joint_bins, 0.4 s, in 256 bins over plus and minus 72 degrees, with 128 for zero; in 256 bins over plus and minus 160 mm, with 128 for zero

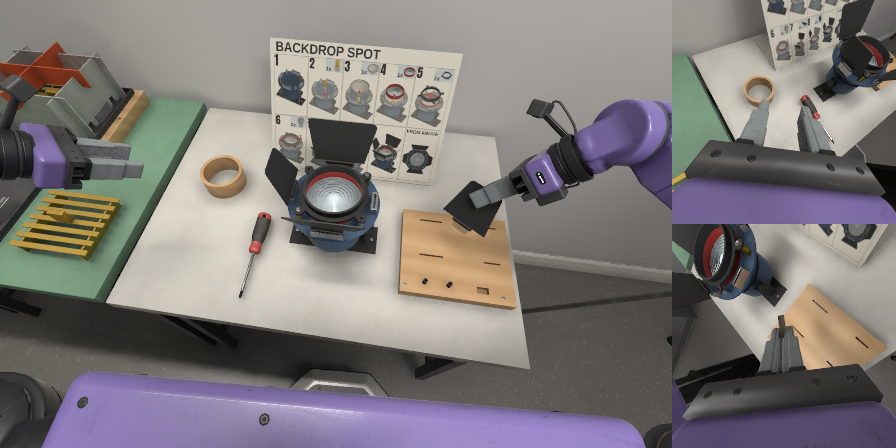R joints 61 75 123 114 88 86 -34, 460 -221 963, 7 59 -80, 70 -60 -39, 5. L joints 79 109 103 120 111 58 -60, 453 382 1013, 55 -53 -65, -69 -72 0, 42. Torso joints 711. Base. Head 4 59. Camera 118 5 1411, 51 4 -86, 8 -100 0

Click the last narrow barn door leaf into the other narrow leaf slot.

138 119 127 143 102 124 186 0 128 128 128 128 128 128 128 113 128 128 128 128 128 128
